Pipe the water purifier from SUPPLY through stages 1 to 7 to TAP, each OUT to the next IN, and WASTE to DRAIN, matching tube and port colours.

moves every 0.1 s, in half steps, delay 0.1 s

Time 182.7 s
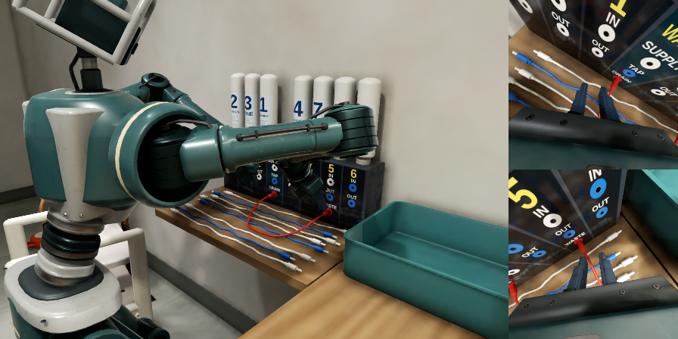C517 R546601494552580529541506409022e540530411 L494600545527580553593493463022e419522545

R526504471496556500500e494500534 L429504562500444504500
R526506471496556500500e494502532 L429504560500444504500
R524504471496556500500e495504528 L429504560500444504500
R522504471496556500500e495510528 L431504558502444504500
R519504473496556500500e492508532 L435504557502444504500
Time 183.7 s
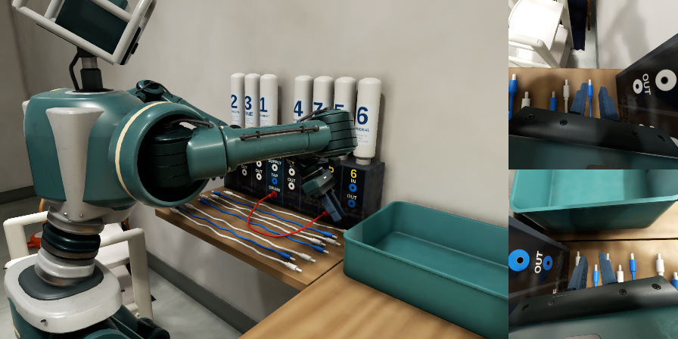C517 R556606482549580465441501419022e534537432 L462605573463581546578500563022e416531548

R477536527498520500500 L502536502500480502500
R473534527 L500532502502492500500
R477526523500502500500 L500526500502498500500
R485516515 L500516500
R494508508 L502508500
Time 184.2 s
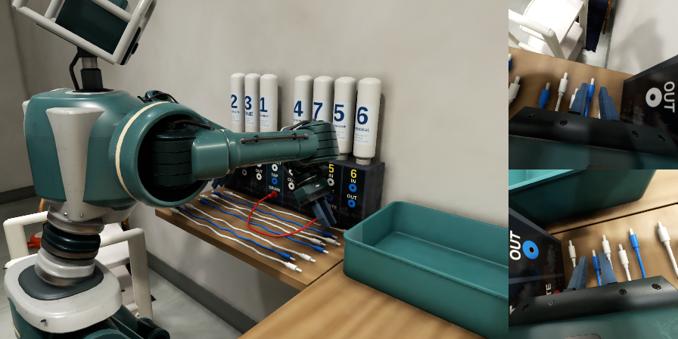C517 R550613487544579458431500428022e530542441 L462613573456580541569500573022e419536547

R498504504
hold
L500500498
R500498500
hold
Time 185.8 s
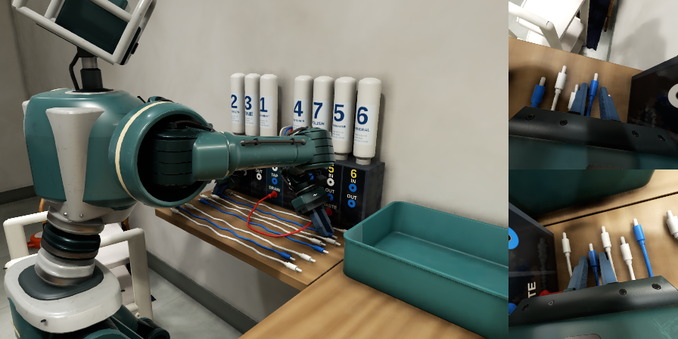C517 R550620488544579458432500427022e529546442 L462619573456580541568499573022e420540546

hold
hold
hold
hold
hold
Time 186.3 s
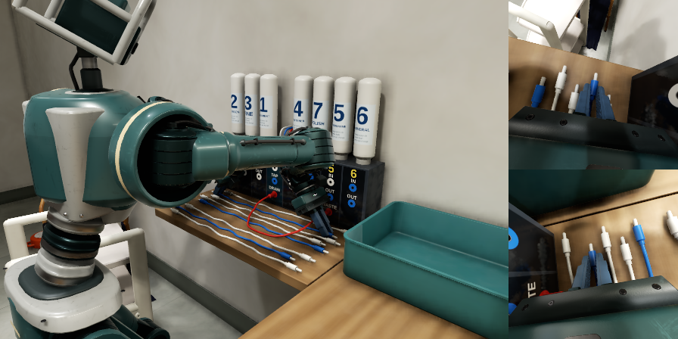C517 R550620488544579458432500427012e529546442 L462619573456580541568499573011e420540546

R494478498500494500500 L496478496500506500500
R488454491502490500500 L491456489500510500500
R473436475504482500500 L478434471500518498500e465440518
R454434456502476500500 L461432450500524500500e449428519
R435444436502472500500 L442440429500528500500
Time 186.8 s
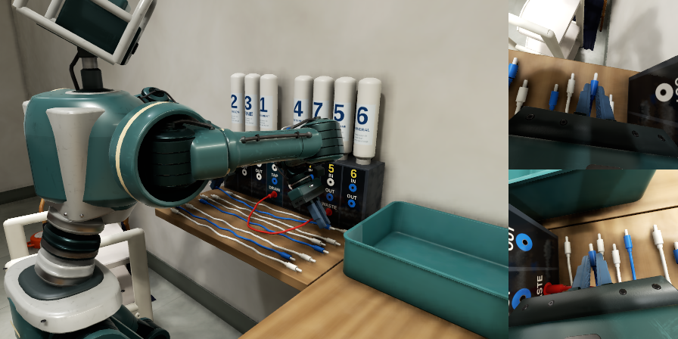C517 R544609483549580466442502419012e534537433 L458608567463580546577499564011e413529550

R420458424502468500500 L430456414500530498500
R414468417502466500500 L425464408500534498500
R418468424502464500500 L433466410498536500500
R439464449504460500500 L460464428498540500500
R459460480504454502500 L493458450500546498500
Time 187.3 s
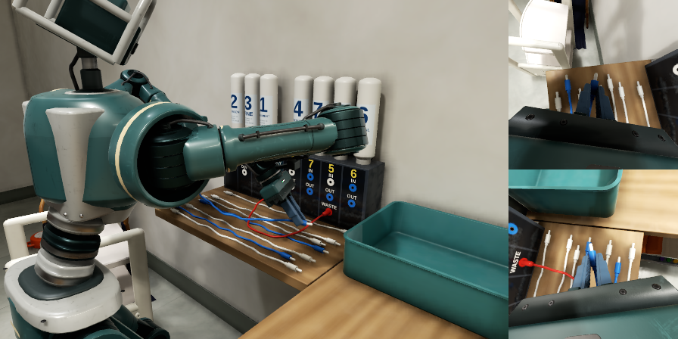C517 R524598465557581487471505405012e539530417 L442598544481581555593497536011e399518552

R485456515504450502500 L531454474500552498500
R502454544506446500500 L561454487500554498500
R513458565508442500500 L586460495500556496500
R514466577508442500500 L604466494500558496500
R515478587508444500500e499488486 L617480490498558496500e527488487
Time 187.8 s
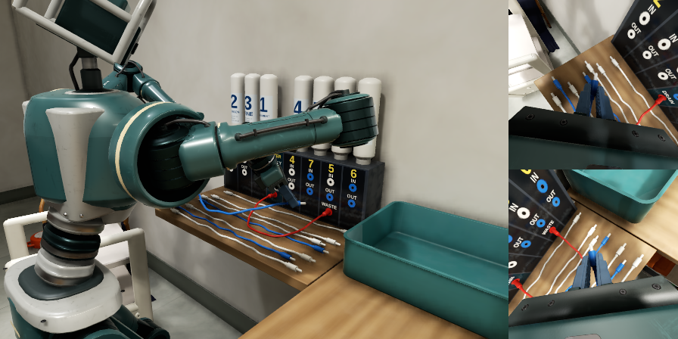C517 R524588474556581516514510402012e539525410 L456587540508581558600495493011e398512551

R515490595508444500500e498496498 L627492489498556496500
R513510597506448500500e502508508 L631510487500552496500
R513528597506454500500e501516524 L629528485500546496500
R515544593506458500500 L623544487498542496500
R517552587506462500500 L614550494498538496500
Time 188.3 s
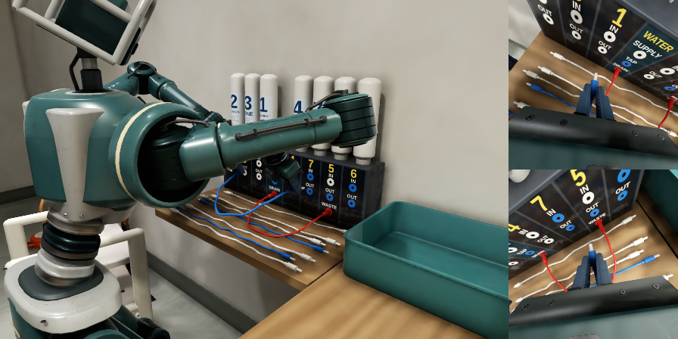C517 R528591501540580545559515421012e539526412 L492590537537580547584492446011e413515546

R520550573504470500500 L590550505500530496500
R521540555504478500500 L563542515500522498500
R514524533502488502500 L535526514500512498500
R509514513 L514512509
R504504504 L504504504
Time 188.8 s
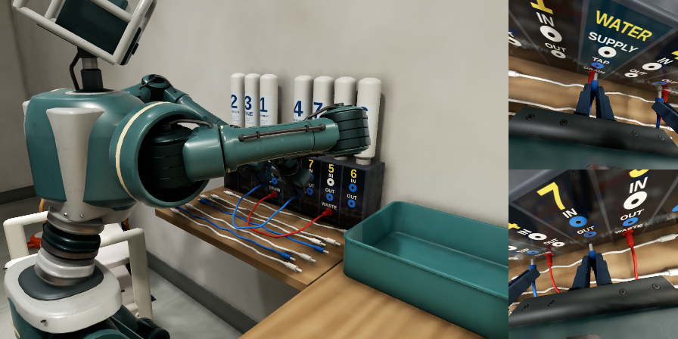C517 R532600514531579553572517433012e539531417 L507598540546579540573491432011e419523545

R502502502500500500500 L500502502498500500500
L500502502
hold
hold
hold
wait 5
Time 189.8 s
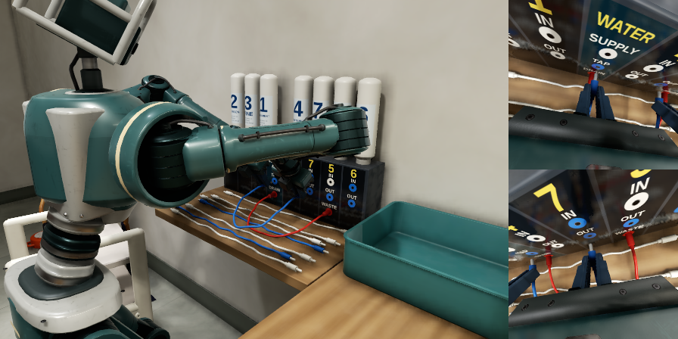C517 R532600514531579553572517433012e539531418 L507599540546580539573491432011e419524545

R506498504 L506500504
R511498511 L511500511500502500500
R515498515 L513500513
R515498513 L513500513
R515498513502500498500 L515498515
R515498515 L515498517502500498500
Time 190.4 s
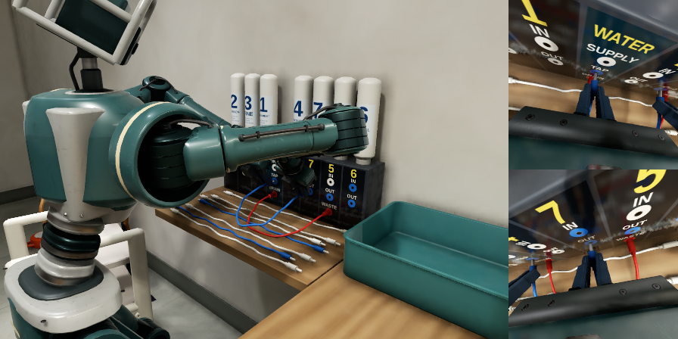C517 R535600517531579553572517433012e538532419 L510599543546580539573491432011e420525545

R517498517504500498500 L517498521504500496500
R521496521504500496500 L521496525
R523496521 L521496525504500496500
R523494521506502494500 L522496529506498494500
R527494525 L524496533506498492500
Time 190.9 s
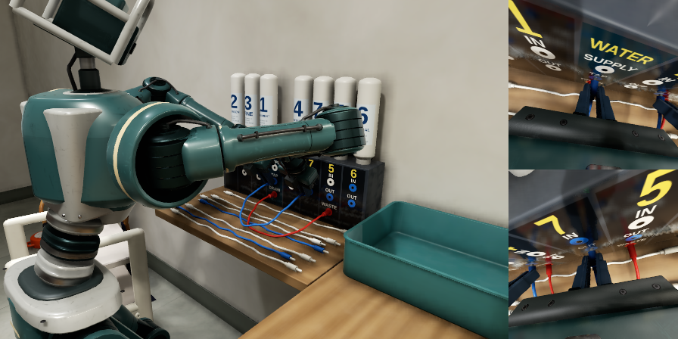C517 R537600518531579553572516433012e538532421 L511599544546580539572491432012e421525544

R531494528 L526494535
R532494530508502494500 L528494540509500490500
R534492530510502493500 L530494542
R535492528 L528494540
hold
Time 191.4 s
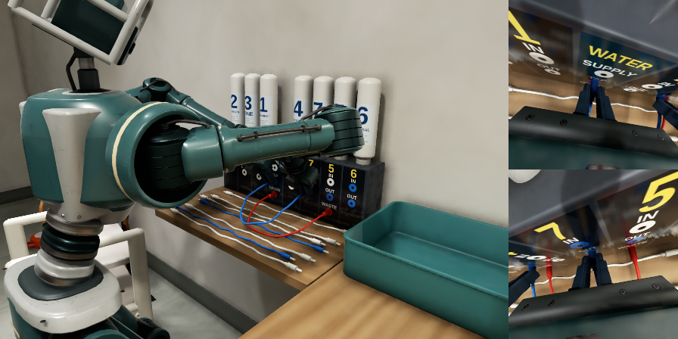C517 R538600519531579553572517433012e538532422 L512599545547579539572491431012e422526544

R525494521506502494500 L521496527506498494500
R513496511504500496500 L511498515504498496500
R504496504502500498500 L504498504500498498500
R496498498500500500500 L496500498498500500500
R496498496 L496500496
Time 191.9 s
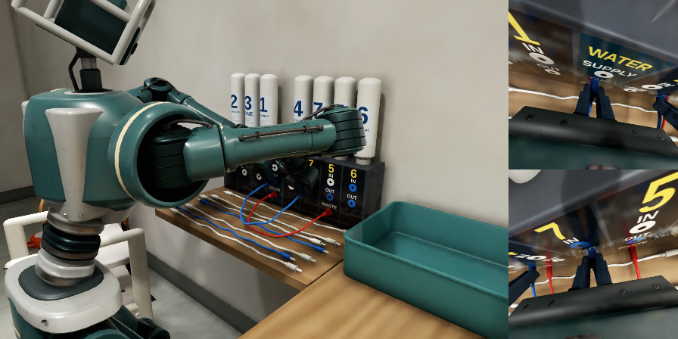C517 R538600519531579553572517433012e538532421 L512599545546580539572491432012e421525545

R496498498
hold
hold
R498498498 L498498498500500500500 B500500500
R498498498 L498498498
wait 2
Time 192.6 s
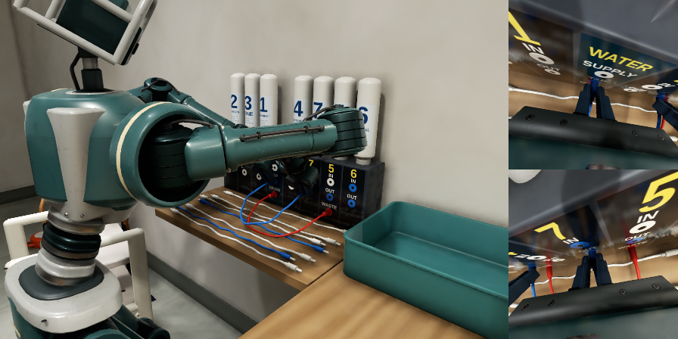C517 R538600519531579553572517433012e538532421 L512599545547580539572491432012e421525545

R498498498500500500510 L498498498500500500510
hold
hold
L500500502
R498496496 L496496498
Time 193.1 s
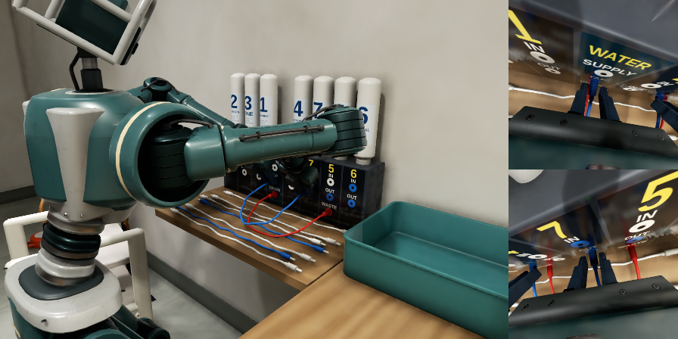C517 R537600519531579553572517433022e538532421 L512598545547579539572491432022e421525545

R489480481500502500500 L483480487500496502500
R480462465500508500505 L469464480500490500505
R479454451500518500500 L453454479500480500500
R487460443502530500500 L440460491500468500500
R505474438502540500500 L433474510500456500500
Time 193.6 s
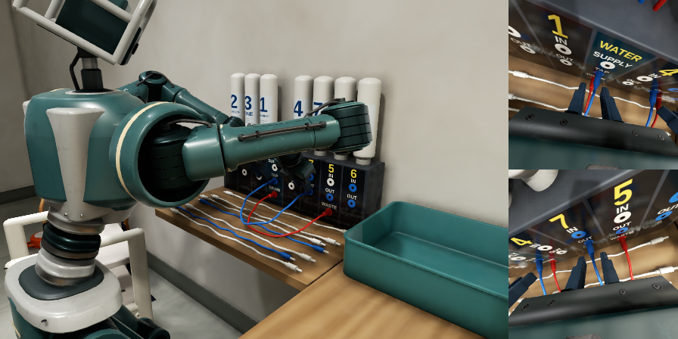C517 R534591509538578549563517424027e539528414 L502590542541580545581491442027e417519545

R525492439502548502500 L430492532500448500500
R545504442502554502500 L429504552500444500500
R557512443502554500500 L431512562500442500500
R561512443502554500500 L430514566500442500500
R559514445502554500500 L430514566500442500500
